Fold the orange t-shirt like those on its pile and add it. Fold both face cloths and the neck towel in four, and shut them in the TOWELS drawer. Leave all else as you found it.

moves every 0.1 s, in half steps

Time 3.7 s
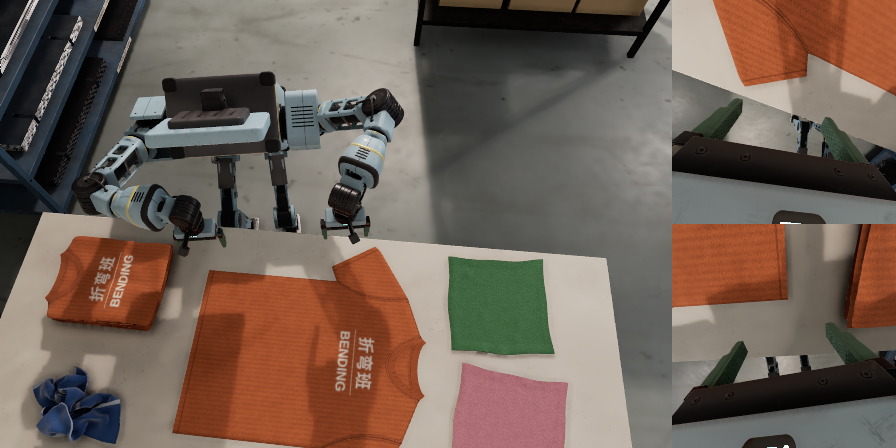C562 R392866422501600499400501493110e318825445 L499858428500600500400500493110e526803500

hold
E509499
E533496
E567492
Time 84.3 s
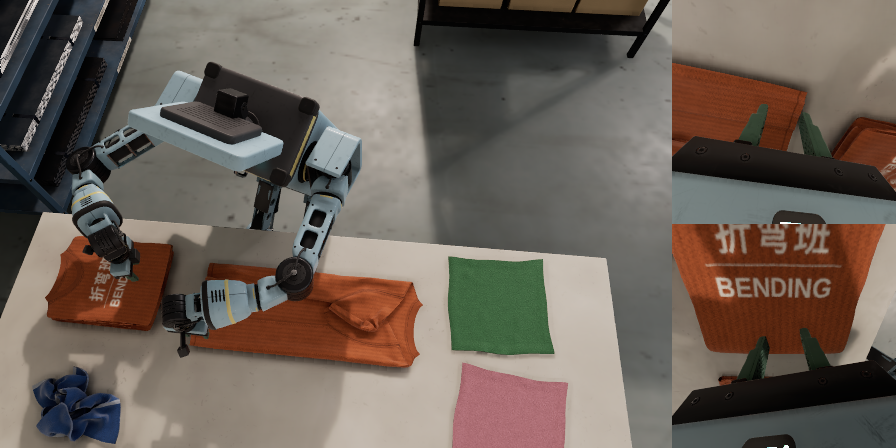C562 R340872404499600500483500599044e306832472 L392874355500600500401500511044e466822378

R542502518502470499500 L498502501
R542502518500470500500 L498502501
R542502518500470500500 L498502501
R542502518502472499500 L498502501
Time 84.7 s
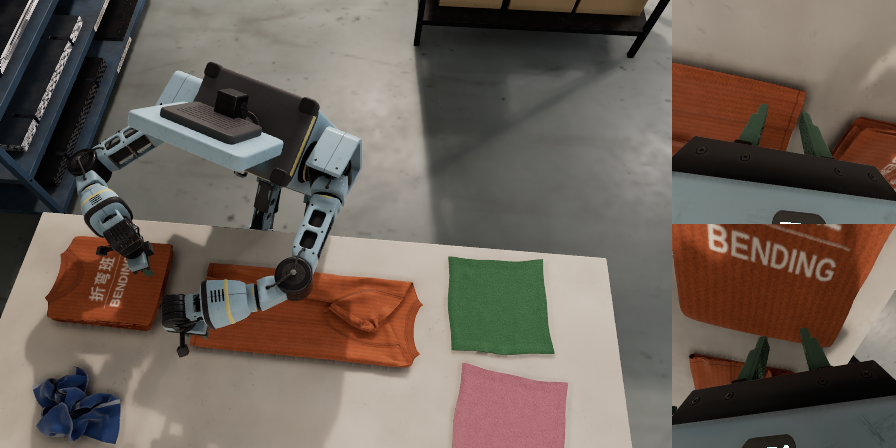C562 R349872408499600500462500592044e307832471 L392874356500600500401500511044e466822378

R541502516502470499500e503488492 L498502501
R540502514499470498500e502478490 L498502501
R540502514499470498500e504484489 L498502501
R540504514502470499500 L498504501
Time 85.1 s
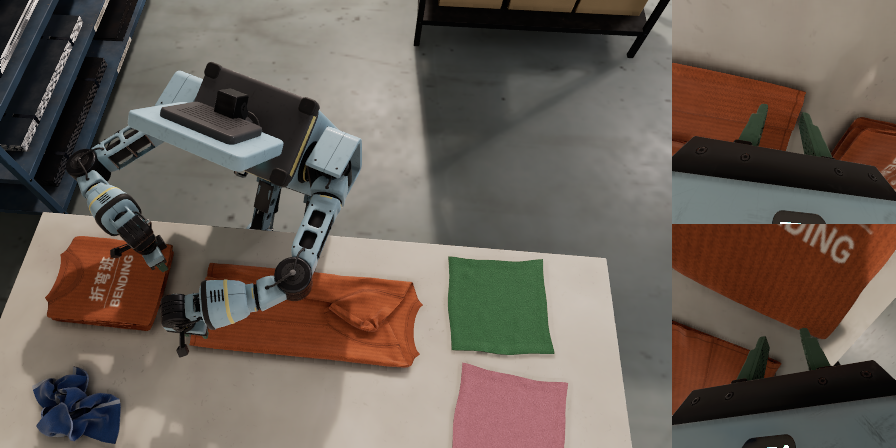C562 R358873411500600500442500581044e307830469 L391875356500600500401500511044e465822378

R538502510500470500500 L496502502
R538504510500470500500 L499504503
R538504510500470500500 L498504501
R538502510500470500497 L498504501500500500497
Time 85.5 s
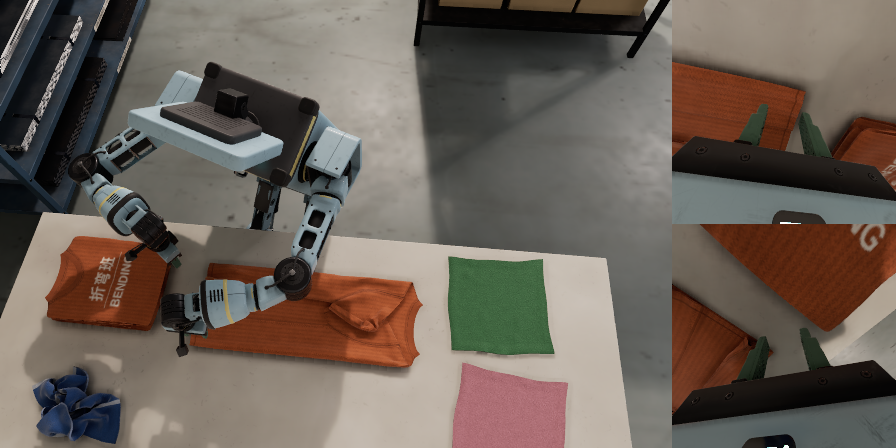C562 R366873413499600500425500566044e310830465 L391875356500600500401500511044e465823378

R537502509501470497500 L496504502
R535504508501472497500 L498504501
R537506507500472500500 L498504501
R537504507500470500500 L499504503
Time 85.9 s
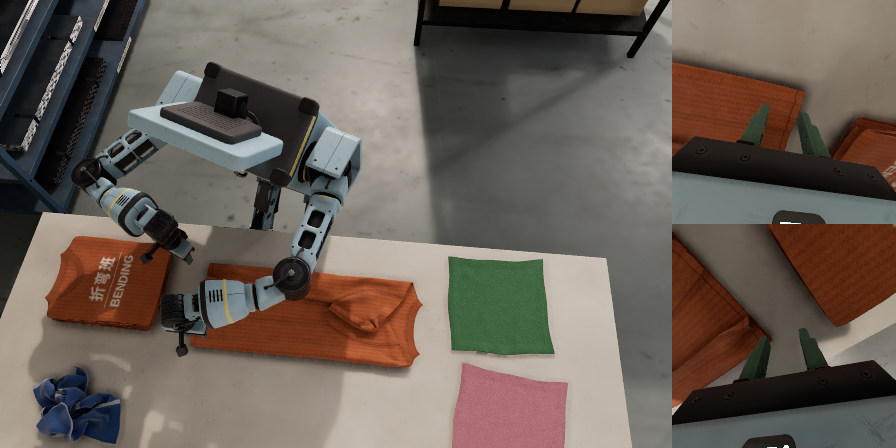C562 R374874415500600500412500548041e313831461 L390876356500600500401500511041e465823378

R536504505500470500500 L499504503
R535504503500470500500 L498506501
R535506503500470500500 L498506501
R534506501500470500500 L498506501
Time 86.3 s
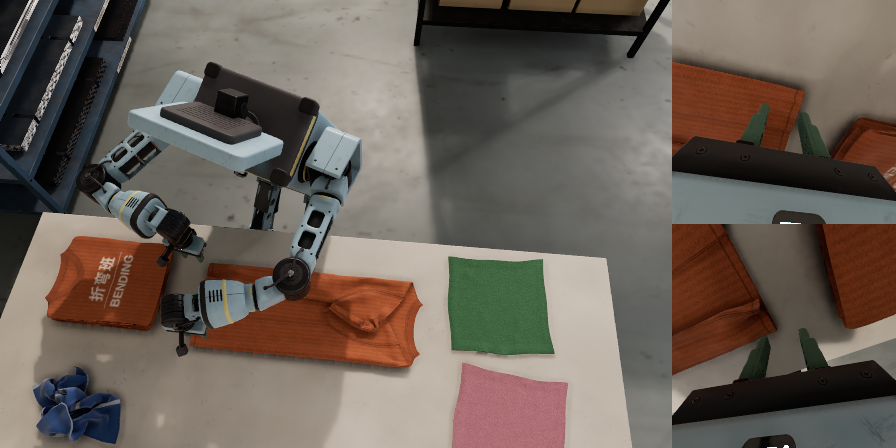C562 R382875416500600500404500527041e317832456 L390878357500600500401500511041e464824379

R536508501500474500500 L498508501
R535512499499478498500 L498512501
R533534500 L499530503
R531556500500496500500 L497548504e497518504
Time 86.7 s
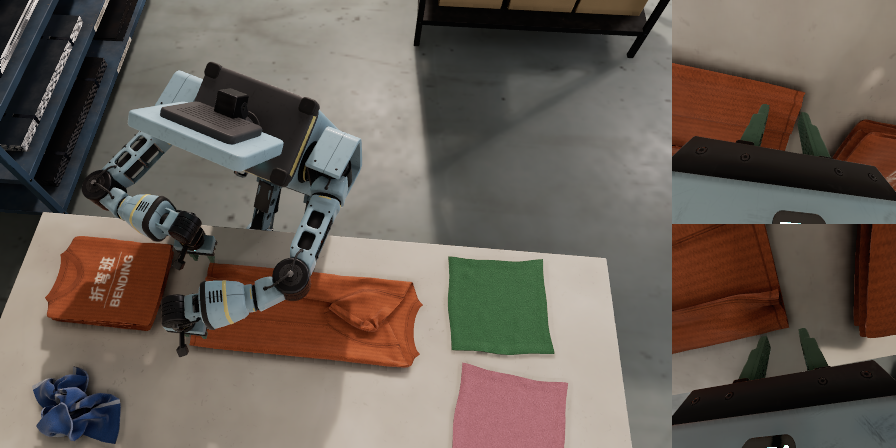C562 R390879416500600500401500511041e322834452 L390881357500600500401500511041e464826379

R529566500 L497558504e495522504
R523566498 L498556501
R518554500 L499548503
R511534499 L498530501
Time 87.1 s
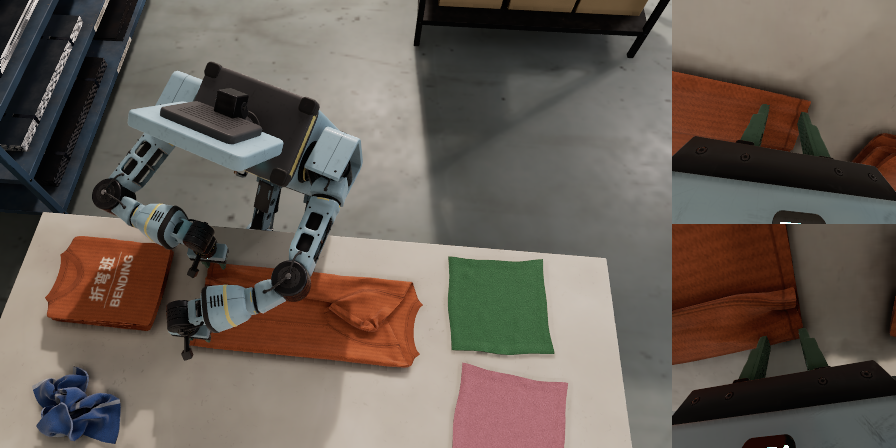C562 R395893416500600500401500511041e326841451 L389893358500600500401500511041e463831380

R506516499 L500514500
L500506500
hold
hold
hold
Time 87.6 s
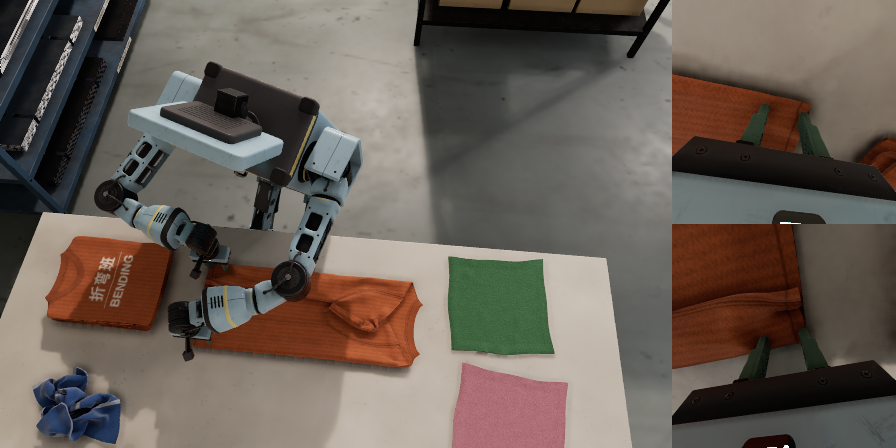C562 R396895416500600500401500511041e327842451 L389895358500600500401500511041e463832380

R500504500 L500502500
R500506500 L500506500
R500508500 L500508500
R500506500 L500508500502500499500
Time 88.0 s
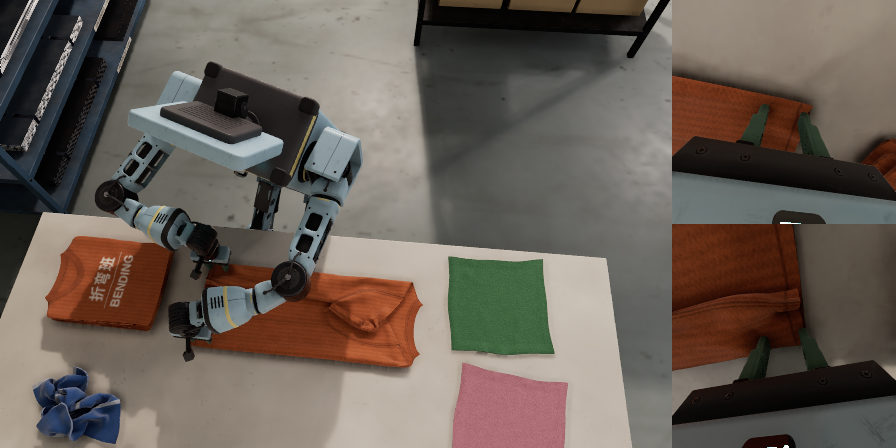C562 R396896416500600500401500511041e327843451 L389896358500600500401500511041e463833380

R500506500 L500508500
R500506500 L501508502
R500506500
R500506500 L500506500
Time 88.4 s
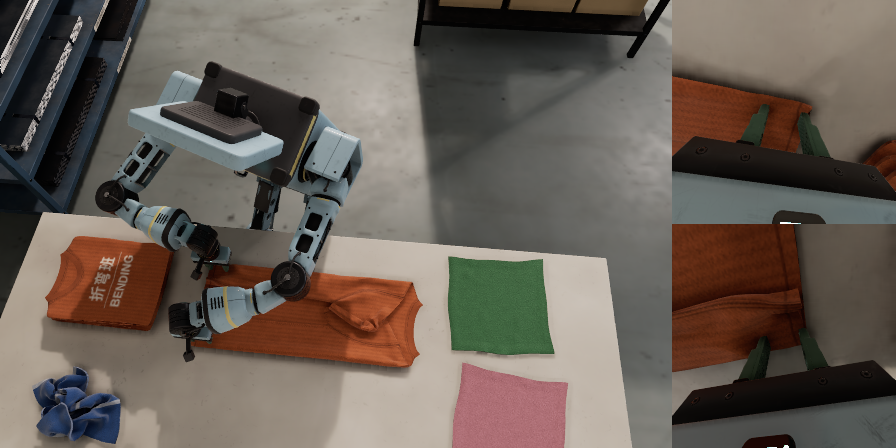C562 R396897416500600500401500511041e327843451 L389897358500600500401500511041e462833381

R498508501
L500508500
hold
R500506500502500499490 L500508500500500500490
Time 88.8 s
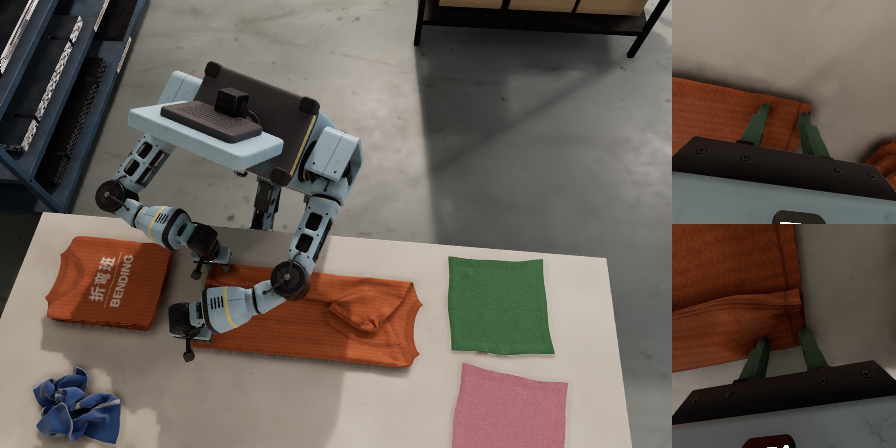C562 R396897416500600499401500511041e327844451 L389897358500600500401500511040e462833381

R500506500502500499490 L500508500500500500490
hold
R498506501500500500503 L502506499500498500503
R498506501502500499494 L502508499500498500494
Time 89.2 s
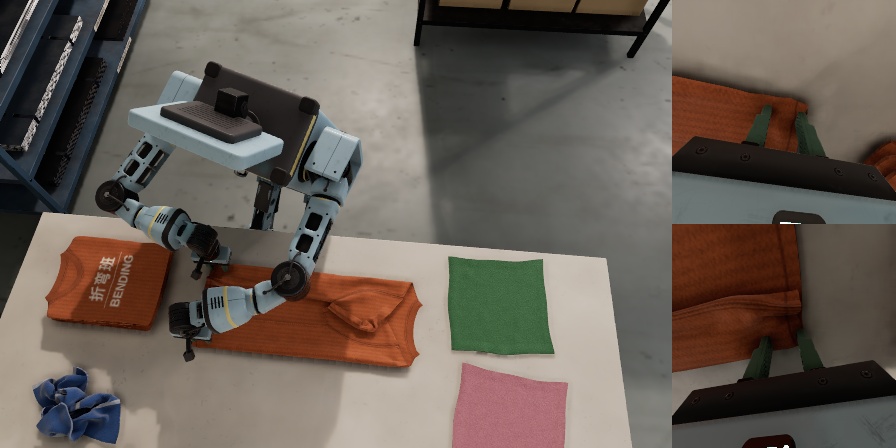C562 R396897416500600499401500511034e327844451 L389897358500600500401500510033e462833381

R498506501502500499490 L502508499502500499490
hold
R500508500500500500503 L500508500500500500503
R500506500501500502494 L500508500500500500494
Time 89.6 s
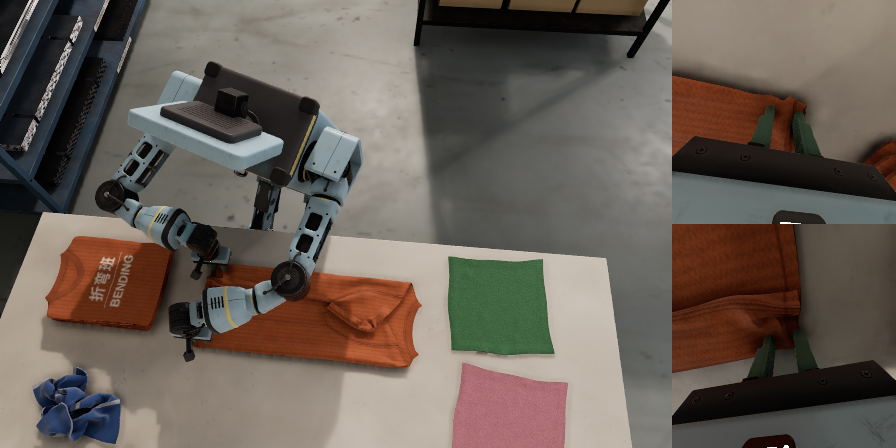C562 R396897416500600499401500511027e327844452 L389897358500600500401500511027e462833381

R500506500
R499508498502500499500
hold
R500506500502500499492 L502508499500500500492
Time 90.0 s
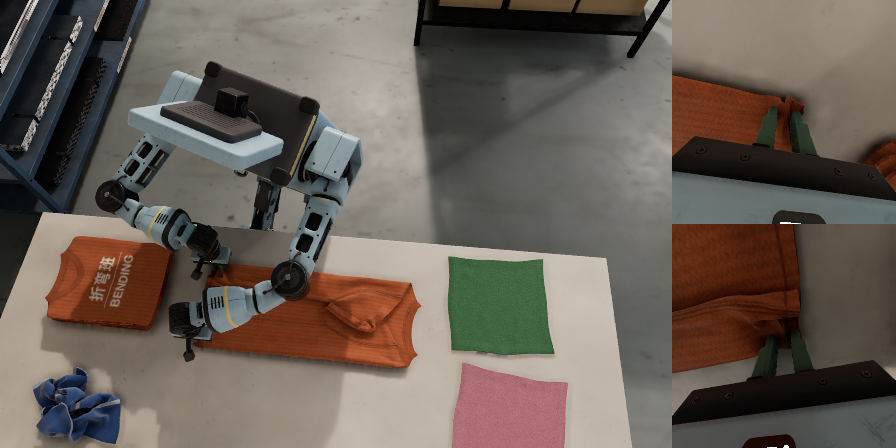C562 R396897416500600500401500511013e327844451 L389897358500600500401500511013e462833381

hold
R499506498500500500494 L500508500500500500494
R499506498500500500494 L500508500502500499494
hold
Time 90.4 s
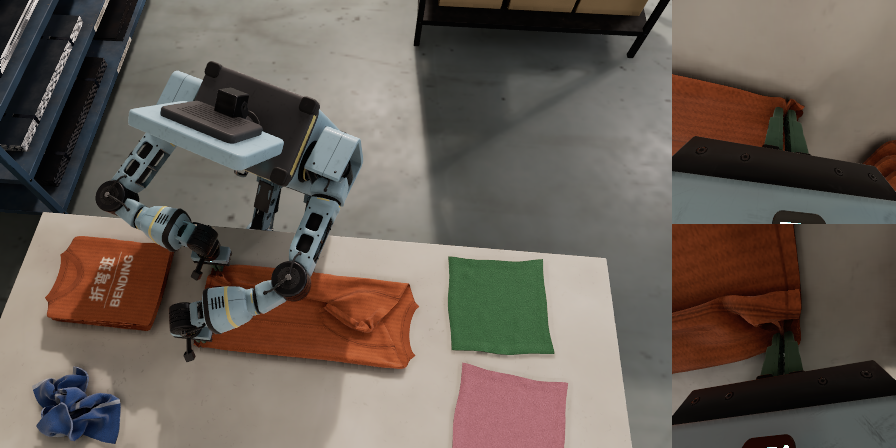C562 R396897416500600500401500511004e327844451 L389897358500600500401500511005e463833380

hold
hold
L500508500500500500490
R497508499
hold
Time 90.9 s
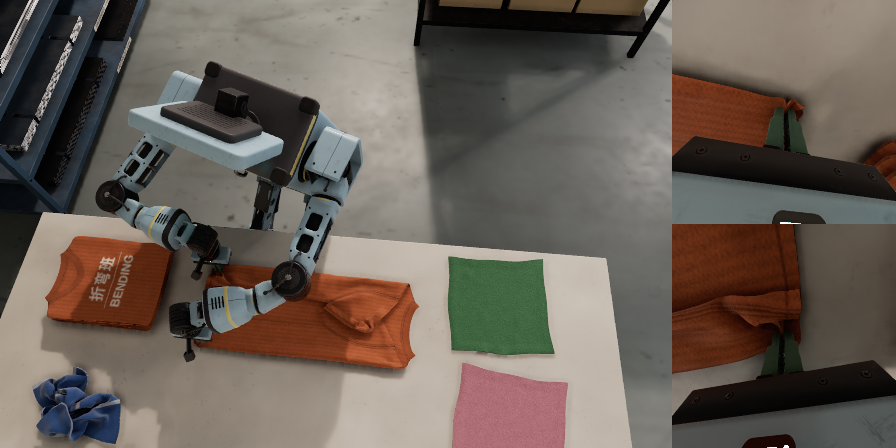C562 R396897416500600500401500511004e327844451 L389897358500600500401500511004e463833380

hold
R499506498
hold
hold
hold
hold
hold
hold
R497508499
hold
hold
R497506499
hold
hold
hold
R499508498
hold
hold
hold
R498506501
hold
hold
R499508498
hold
hold
hold
R497506499 L500510500
hold
L500508500
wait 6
R499508498
hold
hold
R497506499
hold
hold
hold
hold
R499508498
hold
hold
R498500501 L500502500
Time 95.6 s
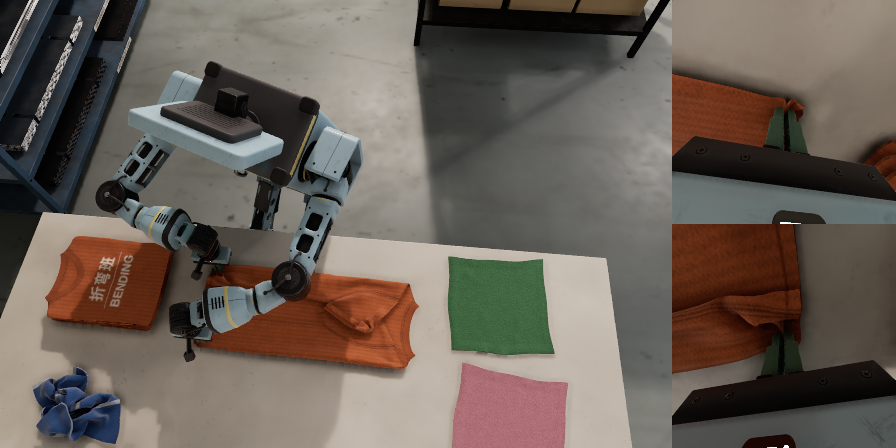C562 R396897416500600500401500511004e327844451 L389897358500600500401500511004e463833380

R498492501 L498494501
R498480501 L498482501
R497468504 L496470502
R496460506 L495460503
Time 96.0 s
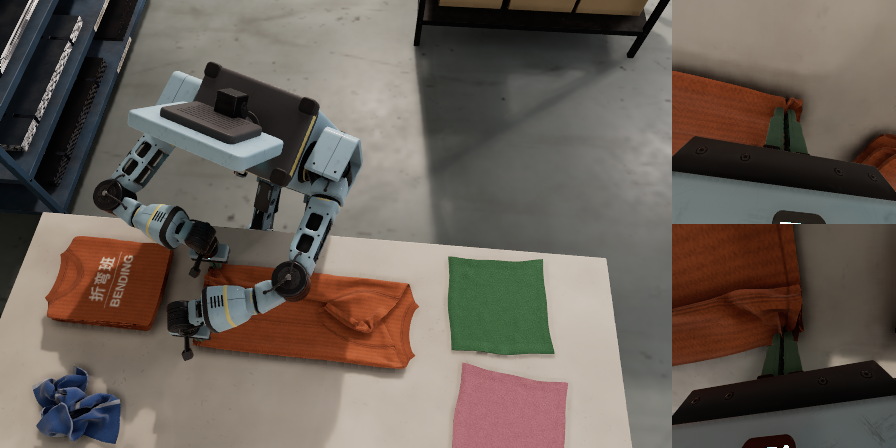C562 R395892417500600500401500511003e326842451 L389892358500600500401500511004e463832380

R494456505 L493458503
R492456506 L493458503
R490458507 L491458504
R488458508 L489456505
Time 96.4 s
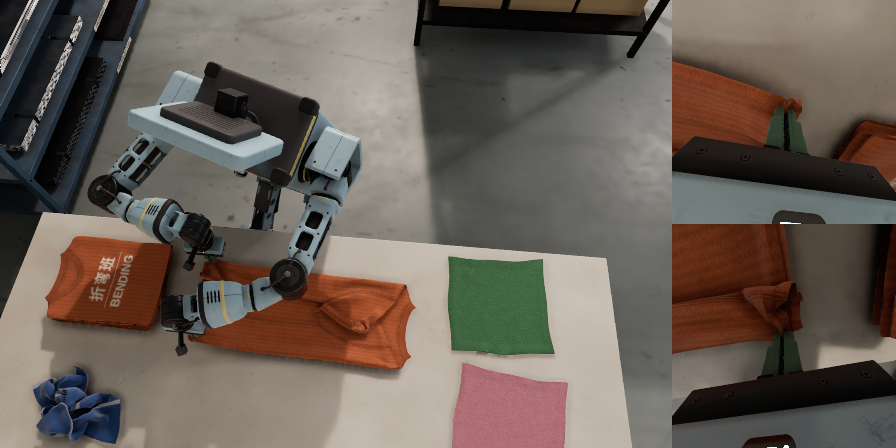C562 R394882418500600500401500511003e324837451 L387882359500600501401500511004e462828380

R486458509 L486458507
R485458510 L484460508
R481460511e482464509 L481460507
R477460513e477450511 L478460509
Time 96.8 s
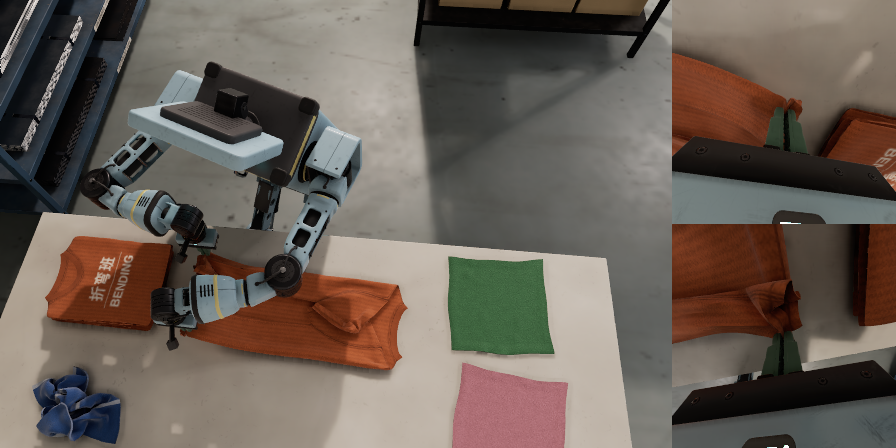C562 R390873420500600500401500511003e321831452 L383874361500600501401500511004e459823381

R477460511e477456513 L477460511e476472509
R478464510 L478464510
R480470510 L481468507
R484480508 L485480505
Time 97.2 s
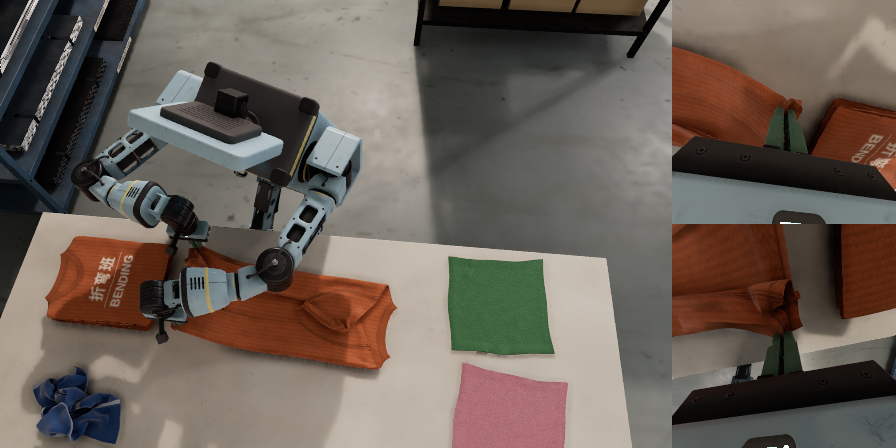C562 R385866422500600500401500511003e317824456 L379866363500600501401500511004e454818383

R487484506 L488484503
L495492503
hold
L500500500
hold
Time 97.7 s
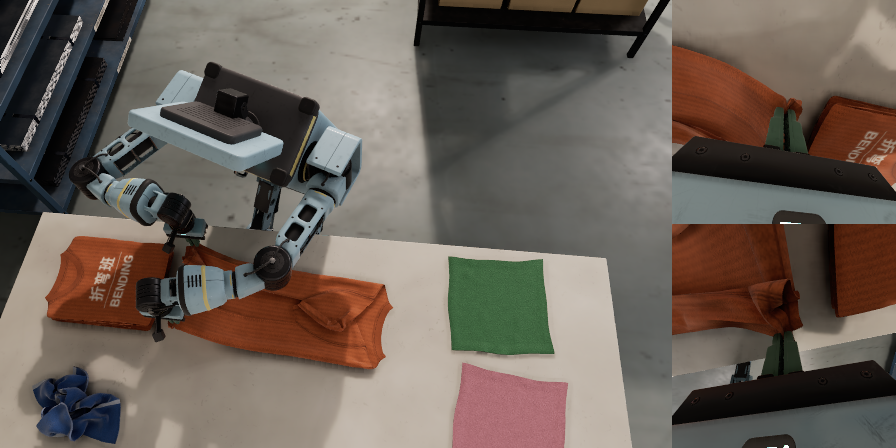C562 R384864423500600500401500511003e316823457 L378865363500600501401500511004e452817384

R500500500
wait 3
R503500501 L502500499
R507500501 L506500499 B501497500
R512500501 L513500500 B502495500
R513500500 L514502502 B504493500
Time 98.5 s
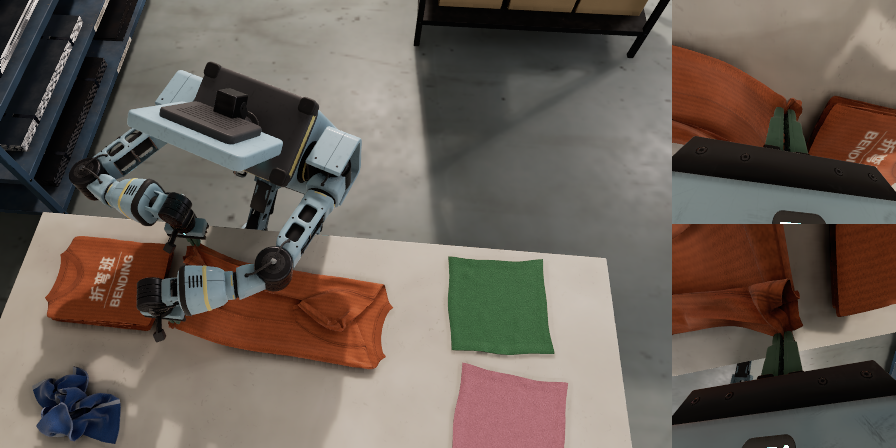C562 R385864423500600500401500510003e316823456 L378864363500600500401500511004e453817383

R518500500 L518502500 B505491500
R524500499 L523500498 B505489500
R524500499 L527500500 B506488500
R527500500 L529498501 B506487500
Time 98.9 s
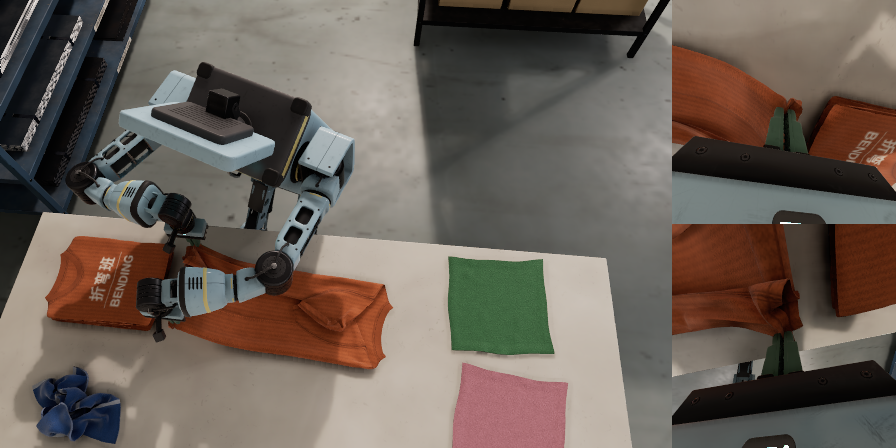C562 R385864423500600500401500511003e314823452 L378865363500600500401500511004e453818380

R529500501 L529500500 B507487500
R531500500 L529500500 B507487500
R531500500 L531500500 B507487500
R529500500 L531500500 B506487500
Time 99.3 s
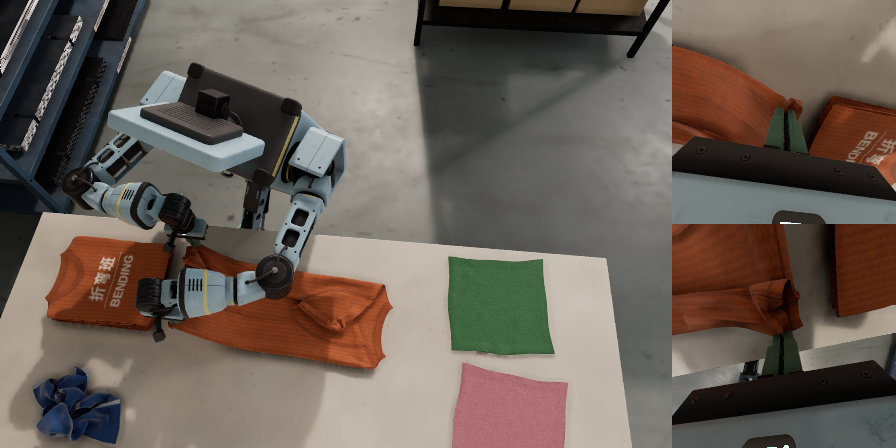C562 R385864423500600500401500511003e312822448 L378865363500600500401500511004e454819378

R527500500 L528500502e527494491 B506487499
R525500501 L523500502 B506489499
R521500501 L520500499 B505491500
R517500498 L517500498 B504493500
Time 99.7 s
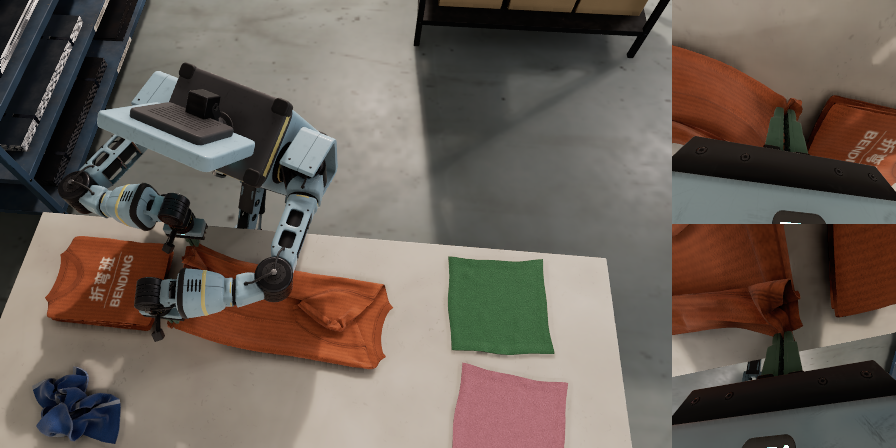C562 R384864423500600500401500511003e311822445 L378865363500600500401500511004e454818376

R513500500 L515500499 B503494500
R507500501 L509498500 B502496500
R503500501
hold
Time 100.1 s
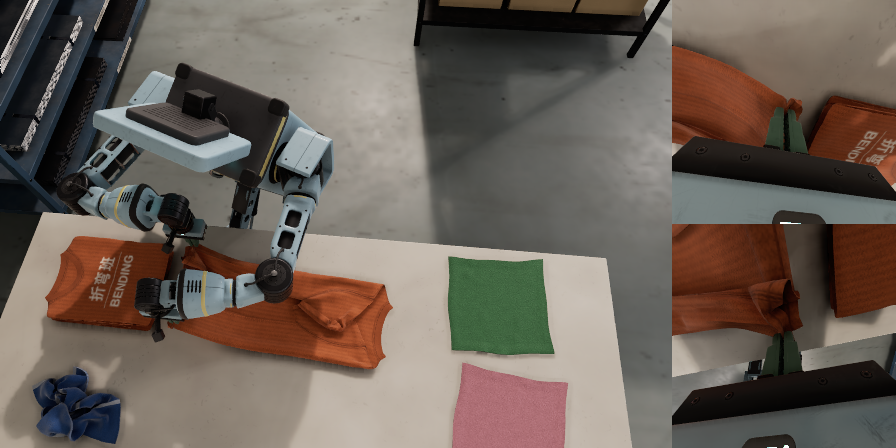C562 R384864423500600500401500511003e311822443 L377865363500600501401500511004e454818375

hold
R500500500
B501497500
B503493500
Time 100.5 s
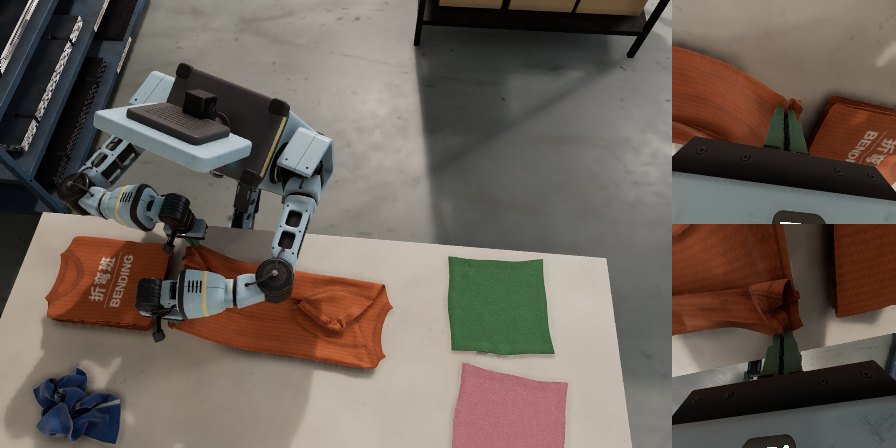C562 R384864423500600500401500511003e310822443 L378864363500600501401500511004e453818375

B504489500
B505485500
B507481500
B508477500
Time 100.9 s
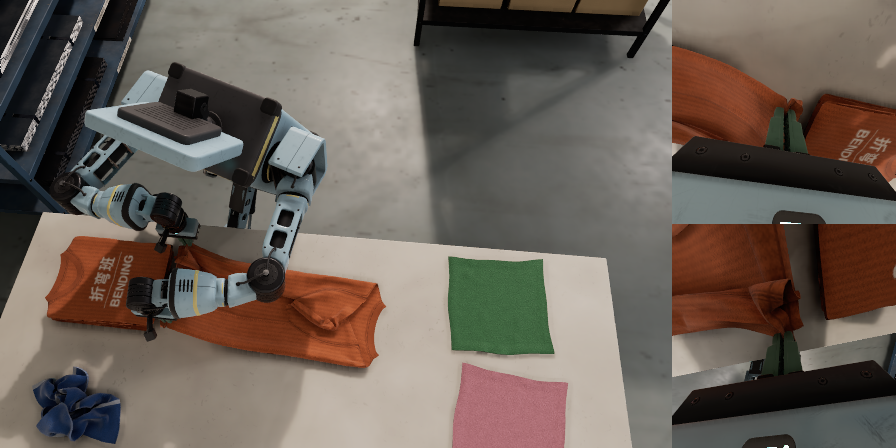C562 R378864424500600500401500511003e304822444 L371864364500600501401500511004e447818376

B509474500
B511471500
B512468500
B512466500
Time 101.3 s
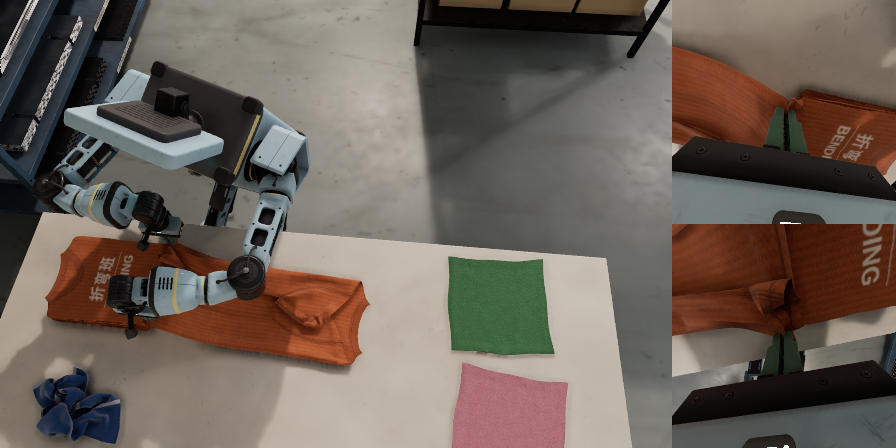C562 R364864425500600500401500511003e291822446 L358865365500600501401500511004e434818378

B513464500
B514463500
B514463500
B514462500
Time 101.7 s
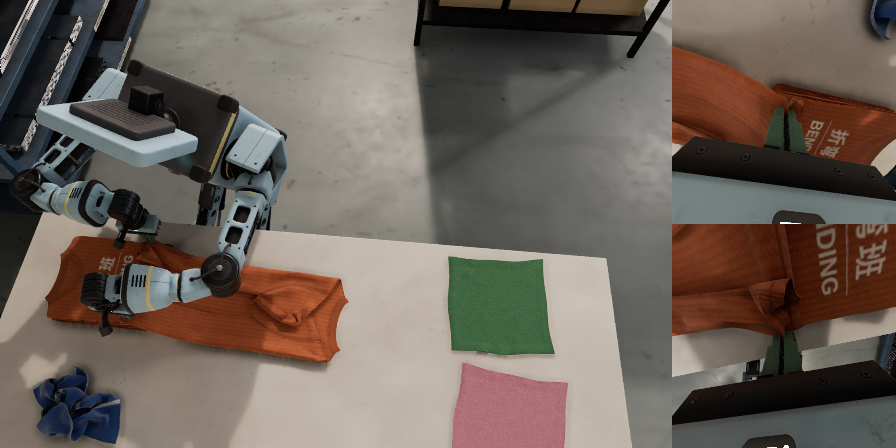C562 R347865427500600500401500511003e274822447 L341865367500600501401500511004e417818379

B514462500
B513463500
B513464500
B512466501
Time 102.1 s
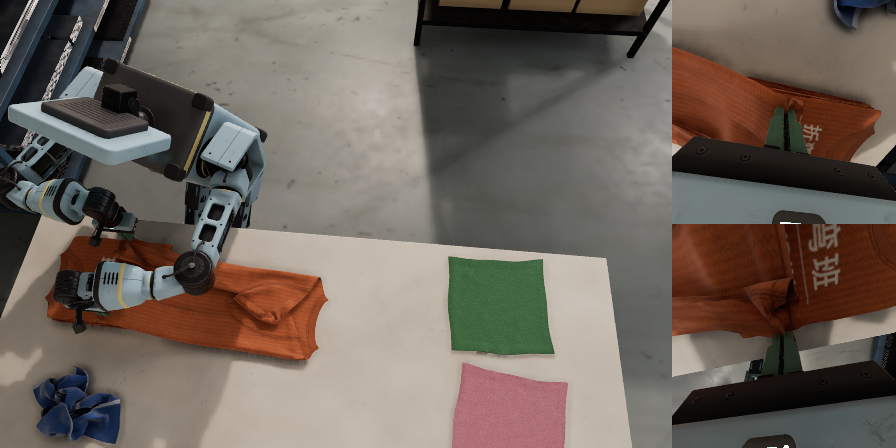C562 R330864429500600500401500511003e257822449 L324865369500600501401500511004e400818381

B512468501
B511470500
B510473500
B508476500
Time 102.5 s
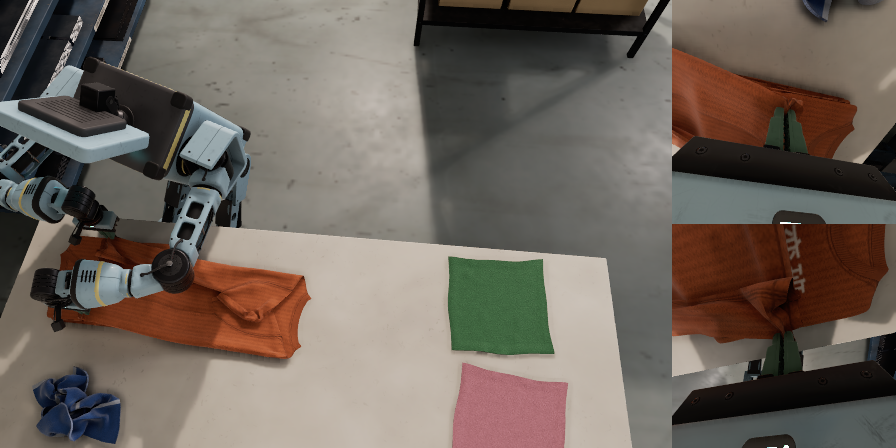C562 R316865430500600500401500511003e243822450 L310865370500600501401500511004e386818383

B507480500
B506484500
B505488500
B503492500
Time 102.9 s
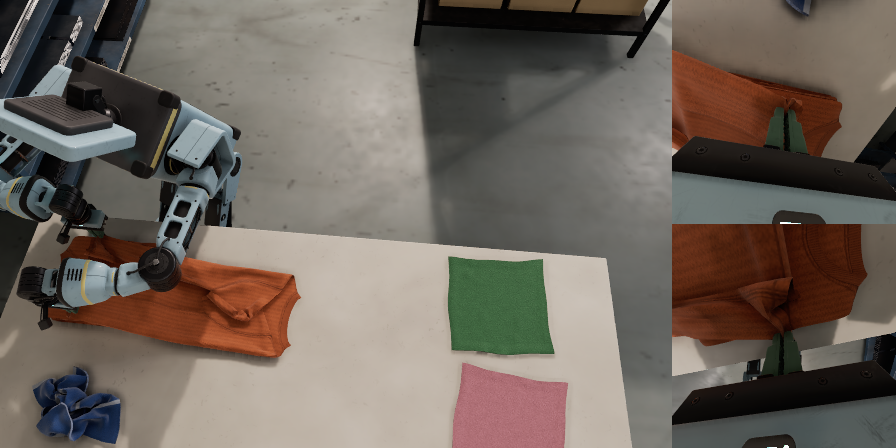C562 R309865431500600500401500511003e235822451 L302865371500600501401500511004e378818383

hold
hold
hold
hold
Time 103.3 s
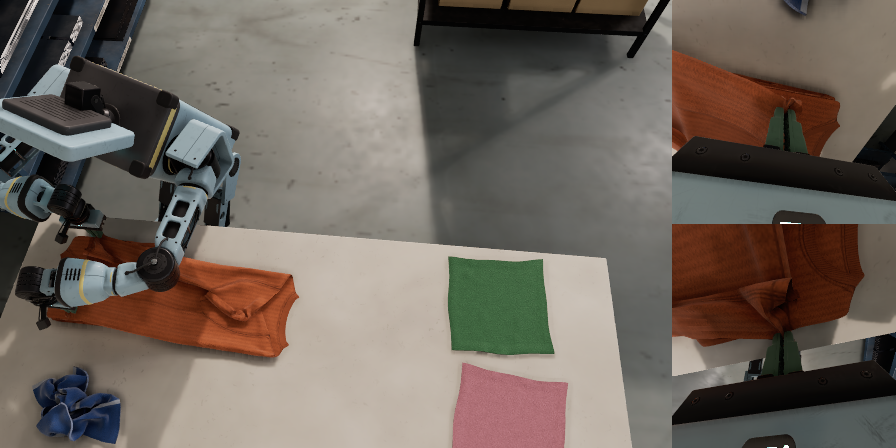C562 R308864431500600500401500511003e234822451 L302864371500600501401500511004e377818384

hold
hold
hold
hold
R496504506 L496504506
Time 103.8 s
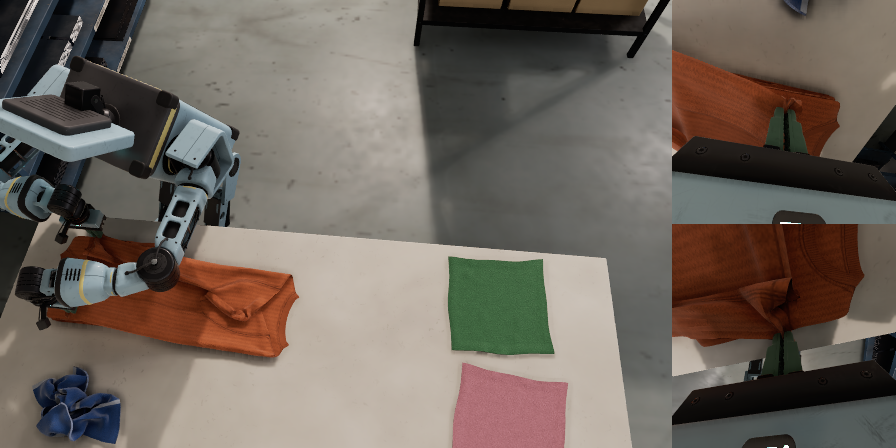C562 R308864431500600500401500511003e234822451 L301865371500600501401500511004e377818384

R492508511 L492508511
R486512518 L486512518
R482516522 L482516522
R478522524 L478522524
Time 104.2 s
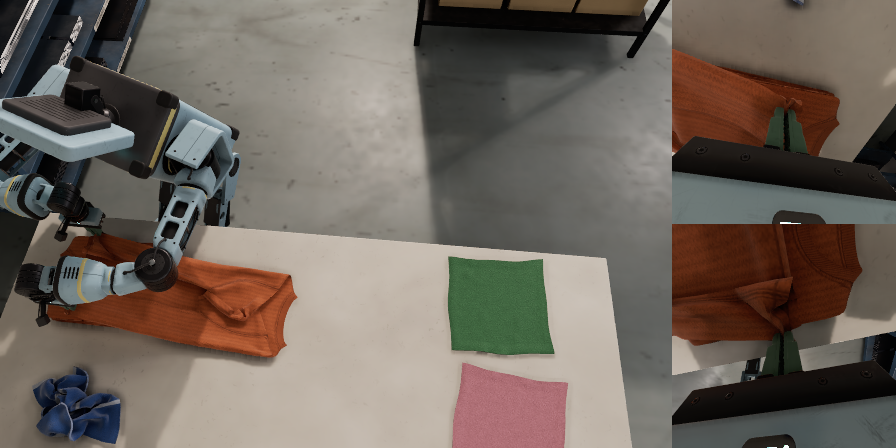C562 R305867434500600500401500511003e231824454 L299867375500600500401500511004e375820384

R477526522 L477526522
R476528518 L476528516
R475528512 L475528512
R474530506 L474530506
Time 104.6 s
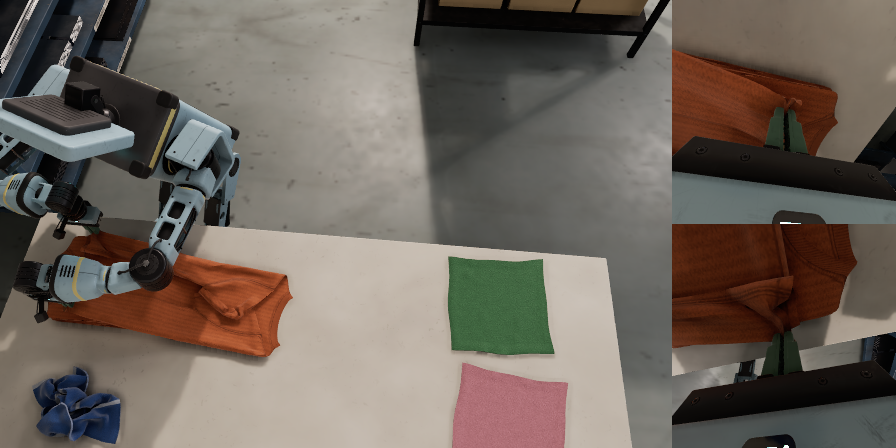C562 R300873438500600500401500511003e226828458 L294873378500600501401500511004e371823385

R476532501 L474532501
R475532494 L475534494
R474532492 L476534492
R478528491 L478528491
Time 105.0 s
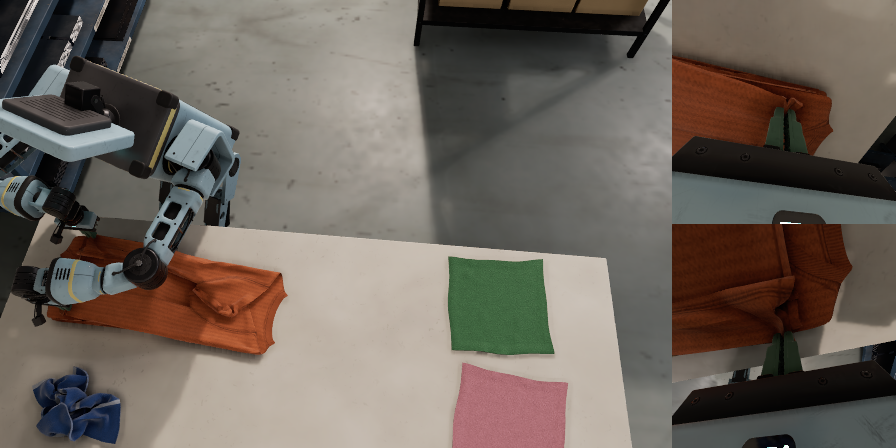C562 R295880437500600500401500511003e222832463 L288880378500600501401500511004e365827388

R480522490 L480522490
R485518492 L484518490
R487512491 L487516491
R489512492 L489516492
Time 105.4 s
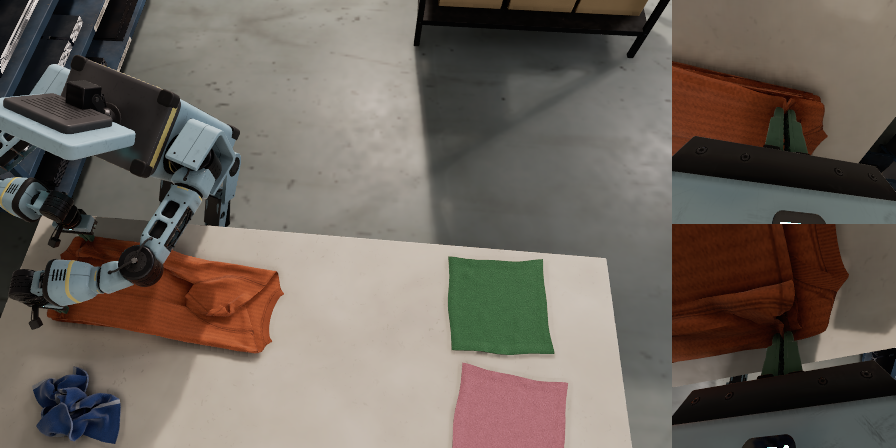C562 R292882436500600500401500510003e220833465 L286882376500600501401500511004e361827389

R490512494
hold
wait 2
R493506495 L496510495
R491502495501500502513 L494506496500500500512
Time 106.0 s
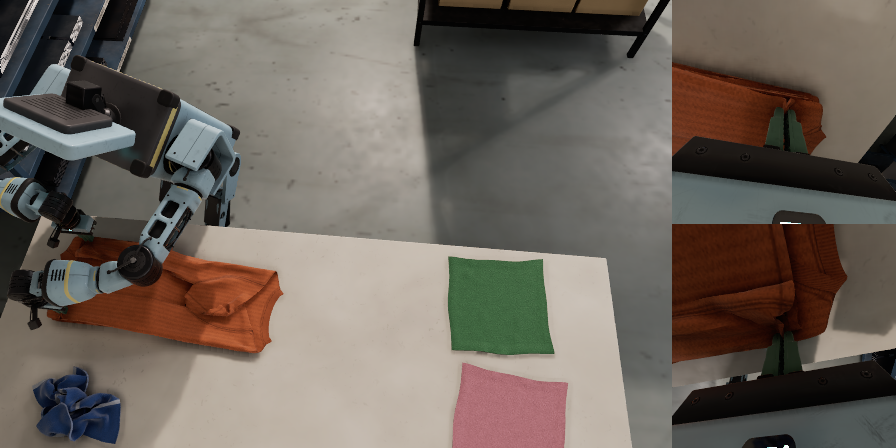C562 R292882436501600500401501510003e220833465 L285882376500600501401500511004e360827389

R488500497 L489504496
R486500498500502500527 L486504498500500500523
R482502500 L480504501
R479500501500500500510 L477502502501500502511
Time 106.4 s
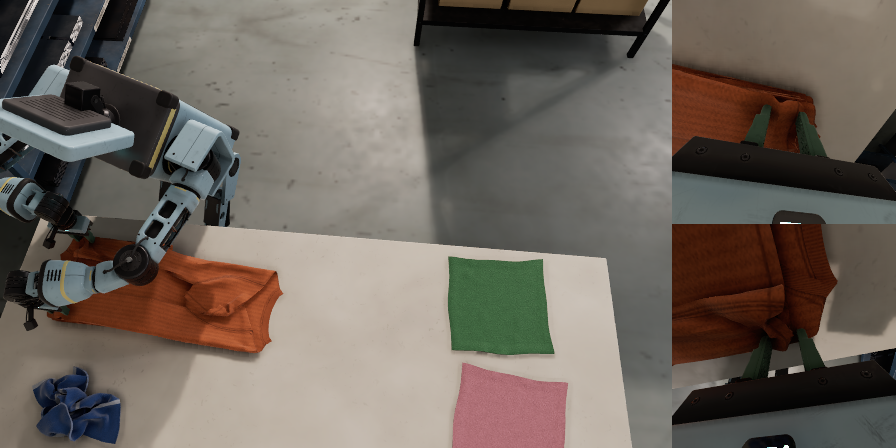C562 R288882435500600500401500511037e218833467 L282882376500600501401500511036e357827391

R485488501 L483492502e487488506
R493476499 L494478501500500500497
R500464500 L500464500
R503458501500500500497 L502458499500500500496
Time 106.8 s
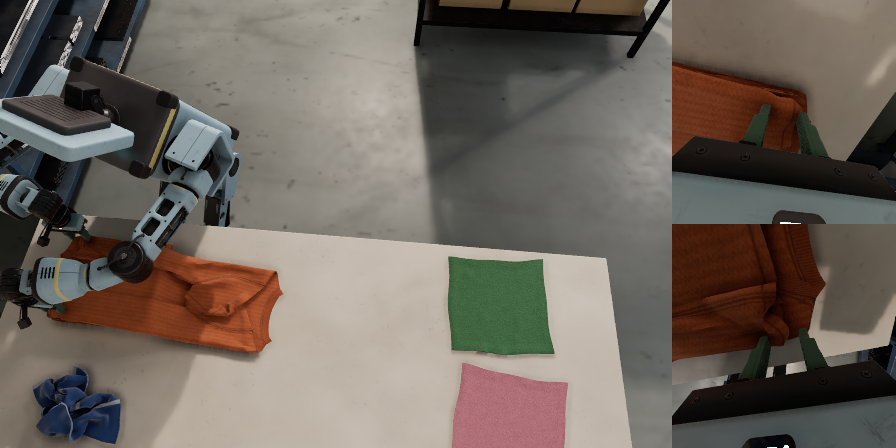C562 R286878435500600500401500511040e216830469 L280878376500600501401500511038e356824391

R507458497 L507458497
R513464494 L513462496
R520464490 L521464492
R526466490501500502496 L526466490
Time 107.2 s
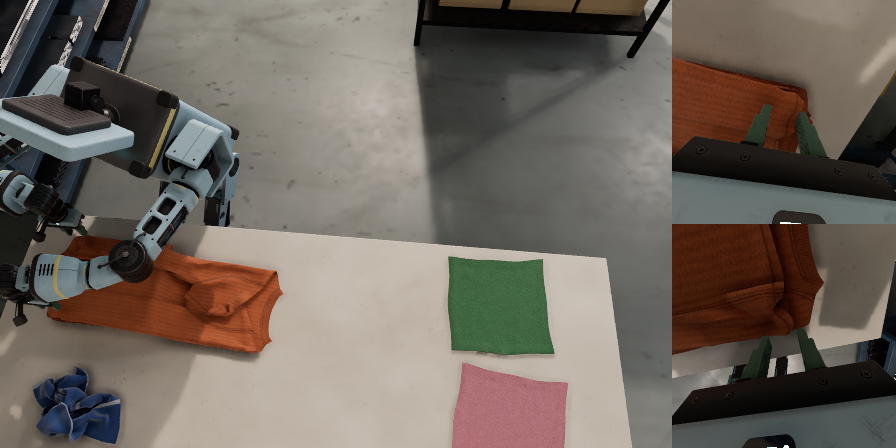C562 R289869434501600500401501511037e219825465 L283869375500600501401500511036e358820390

R529470491 L528470489
R526476490 L526476490500500500497
R521484492 L521484492
R514488493 L515488495
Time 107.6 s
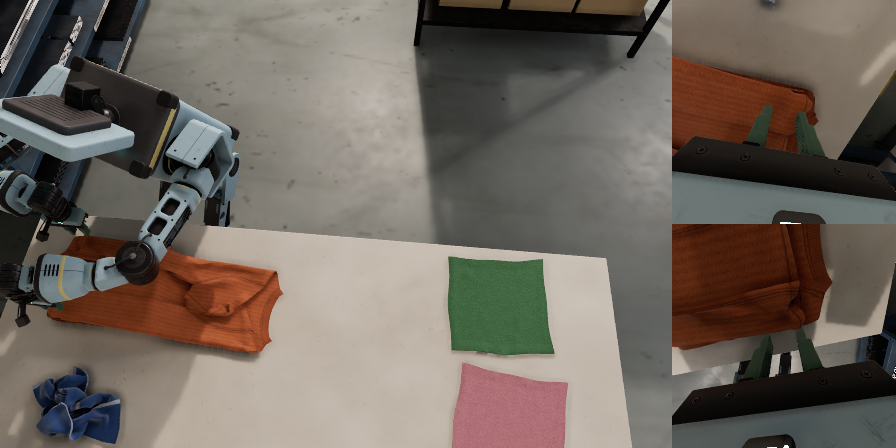C562 R295864432500600500401500511033e224822460 L288864373500600501401500511033e363818388

R507494497 L507494497
L504498498
hold
hold
hold
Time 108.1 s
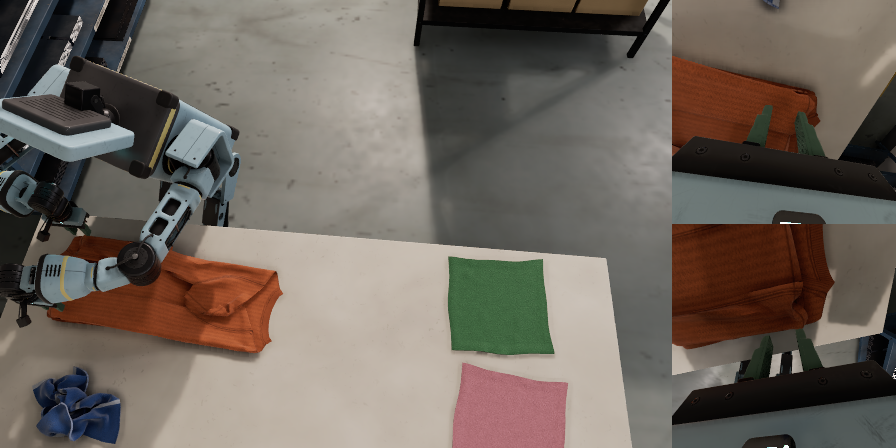C562 R296863432500600500401500511033e224822459 L289863372500600501401500511033e364818387

B499502500
B499504500
B498507500
B497510500
